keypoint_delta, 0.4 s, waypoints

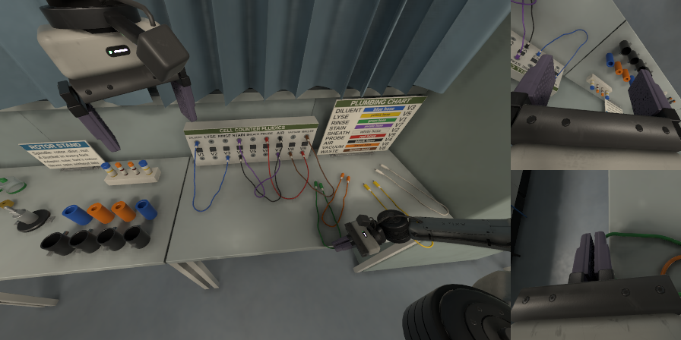R 265 571 188, -87 47 -18, -20 0 98, 3. L -144 128 207, 0 100 0, -76 0 -65, 94. Base. Camera 606, 0 74 67, 100 0 0

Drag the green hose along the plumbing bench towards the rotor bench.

R551446444521471433511471420 L500500500 B500500500
